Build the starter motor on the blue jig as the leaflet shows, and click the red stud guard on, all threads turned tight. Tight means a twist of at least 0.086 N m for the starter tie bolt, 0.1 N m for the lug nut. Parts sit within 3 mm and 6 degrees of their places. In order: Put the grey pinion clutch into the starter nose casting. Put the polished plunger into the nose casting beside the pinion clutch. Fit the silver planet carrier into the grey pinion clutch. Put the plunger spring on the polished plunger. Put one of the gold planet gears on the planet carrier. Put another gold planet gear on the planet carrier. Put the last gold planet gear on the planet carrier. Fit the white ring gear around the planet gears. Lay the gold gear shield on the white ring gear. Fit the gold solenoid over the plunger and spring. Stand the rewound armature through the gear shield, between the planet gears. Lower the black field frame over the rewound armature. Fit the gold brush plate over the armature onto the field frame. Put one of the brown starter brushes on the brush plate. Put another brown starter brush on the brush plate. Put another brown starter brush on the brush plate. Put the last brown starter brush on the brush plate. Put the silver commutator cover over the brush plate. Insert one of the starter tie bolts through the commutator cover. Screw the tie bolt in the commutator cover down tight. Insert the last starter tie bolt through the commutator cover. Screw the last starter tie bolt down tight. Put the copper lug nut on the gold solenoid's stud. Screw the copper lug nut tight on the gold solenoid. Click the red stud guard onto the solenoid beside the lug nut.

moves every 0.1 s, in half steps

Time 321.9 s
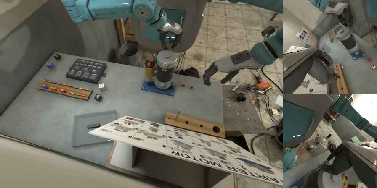C559 R527602375502600501597498523008t515530624i516564625m506543572e438567392 L563599325500600500600500498036t515479624i524428625m506428625e637562371

R501500502499448498500i500499500m500500502
R500500500498476501500
hold
hold
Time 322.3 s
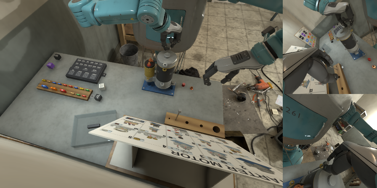C559 R527602375502600501589498545007t515531624i516563625m506543574e443569389 L563599325500600500600500498036t515479624i524428625m506428625e637562371

R500502500500500500500
hold
R500500500
Rt500503500i500497500
R500500500500502500500t500505500i500495500
R500500500500504500500t500505500i500495500
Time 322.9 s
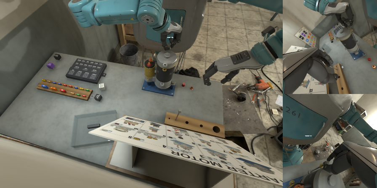C559 R527602375502600501589498545004t515533625i516561626m506543574e443569389 L563599325500600500600500498036t515479624i524428625m506428625e637562371

R500500500500510500500t500505500i501494500
R500500500500522500500t500501500i500498500
R500500500500546500500t501504498i501495498m500500499
R498500501500570500500t501508497i501491497m500500497
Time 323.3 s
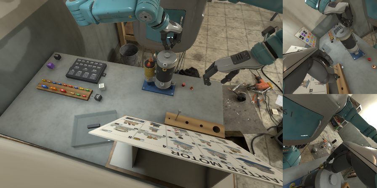C559 R527602375502600501596498529001t515535625i516559626m506543574e440568391 L563599325500600500600500498036t515479624i524428625m506428625e637562371

R497500499500586500500t502511496i502489496
R498500501500592500500m500500497e461448524
R498500501500596500500m500500497
R498500501500596500500t501509497m500500497e501454506
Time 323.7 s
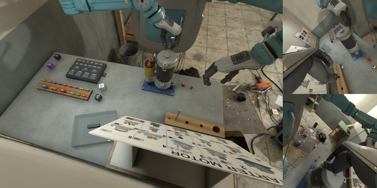C559 R527602375501600500597499474000t515537624i516559626m506544571e432559396 L563599325500600500600500498036t515479624i524428625m506428625e637562371

R500498500500598500500m500500497
R500500500500602500500m500500497
R500500500498608501500
R500498500498610501500m500500497
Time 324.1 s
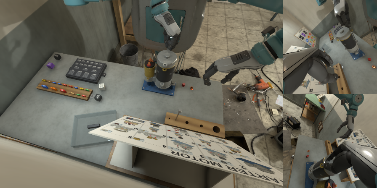C559 R527602375501600499548499412000t515536624i516559626m506544567e441551392 L563599325500600500600500498036t515479624i524428625m506428625e637562371

R500498500498610501500
R500500500500600500500t502509497m500500497e602460484
R500500500500578500500t502507498i501493497m500500499e584440502
R498500501498524501500t501502500i500498500m500500501
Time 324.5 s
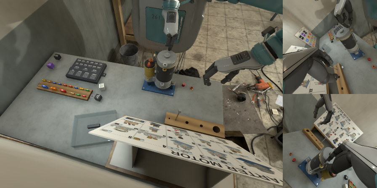C559 R527602375500600499481499402000t515536624i517558625m506544564e460542389 L563600325500600500600500498036t515479624i524428625m506428625e637562370

R498500501500468500500t500500499i500501500
R498500501502426499500t500499500i500502500e426512513
R498500501502404499500t500498500i500502500
R500500500500394500500t500498500i500503500
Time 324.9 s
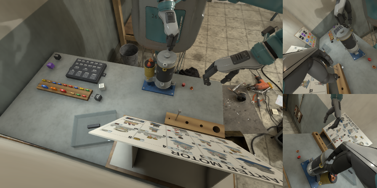C559 R527602375500600499522499403003t515534624i516561626m506544566e449543392 L563599325500600500600500498036t515479624i524428625m506428625e637562371

R500500500500394500500t500497500i500503500
R499500498499400498500i500503500e428536525
R499500498499404498500i499502500m500500502
R499500498500406500500t500499500m500499503
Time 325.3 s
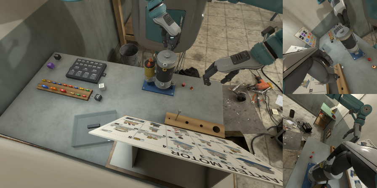C559 R527602375501600499581499442007t515531624i516564626m506544566e434551397 L563599325500600500600500498036t515479624i524428625m506428625e637562371

R499498498500406500500t500499500m500498504
R499500498499404498500m500498504e512578480
R500502500500398500500m500499503
R500502500500404500500t500502500i500496499m500502504
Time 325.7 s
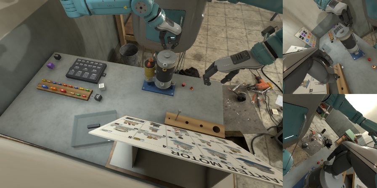C559 R527602375501600501600499506007t515531624i516565626m506541571e435564393 L563599325500600500600500498036t515479624i524428625m506428625e637562371

R503498501499420498500t501506499i501492498m500502501
R501500502499448498500t500501500i500497499m500502503
R500500500500476500500t500498501i499501501
Rt500497501i499503501
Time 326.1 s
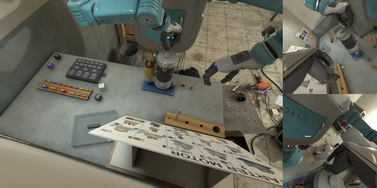C559 R527602375502600501589497545004t515533624i516561625m507544574e443569390 L563599325500600500600500498036t515479624i524428625m506428625e637562371

hold
R500500500498500501500
Rt500504500i501496500
R500500500500502500500t500506500i501494500
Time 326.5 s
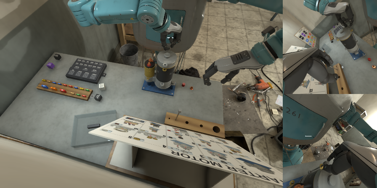C559 R527602375502600501589498545006t515532625i515562626m507544574e443568389 L563599325500600500600500498036t515479624i524428625m506428625e637562371

R500500500500506500500t500506500i501494500
R500500500500512500500t500505500i500499500
R500502500500520500500t500503499i500495499
R500502500500544500500t500507497i501491497m500500498
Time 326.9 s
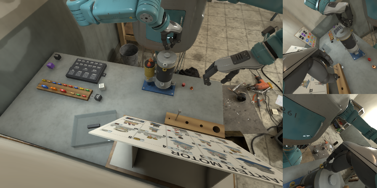C559 R527602375502600501593498537001t515536625i516560626m507544574e441568390 L563599325500600500600500498036t515479624i524428625m506428625e637562371

R500502500500570500500t501510496i502487496m500500497
R498500501500588500500t502511496m500500497e452454529
R497500499500594500500i502489496m500500497
R498500501500594500500m500500497
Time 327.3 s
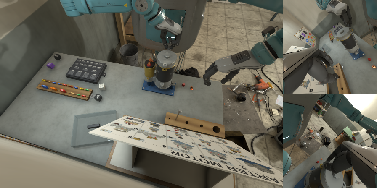C559 R527602375501600500598499482000t515537624i516558626m507544571e433560395 L563599325500600500600500498036t515479624i524428625m506428625e637562371

R498500501500592500500t501509497m500500497e501458506
R498500501500594500500m500500497
R500500500500600500500
R500500500500606500500m500500497
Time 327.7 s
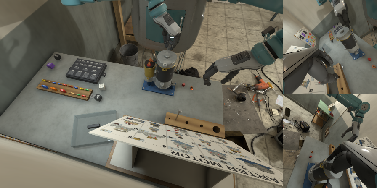C559 R527602375501600500572499431000t515537624i516559626m507544568e437552395 L563599325500600500600500498036t515479624i524428625m506428625e637562371

R500500500498610501500
R500500500499610503500m500500497
R500500500499602503500e606466480
R498500501498582501500t501507498i501491497e589452498
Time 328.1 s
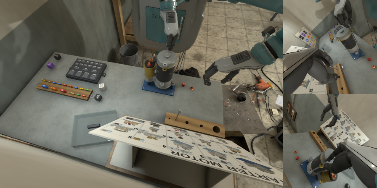C559 R527602375500600499495499400000t515536624i516558626m507544564e456545389 L563599325500600500600500498036t515479624i524428625m506428625e637562371

R498500501498530501500t500503499i500497499m500500501
R498500501500474500500t501500500i500501500
R498500501502428499500t500499500i500502500e428512512
R498500501502404499500t500498500i500502500
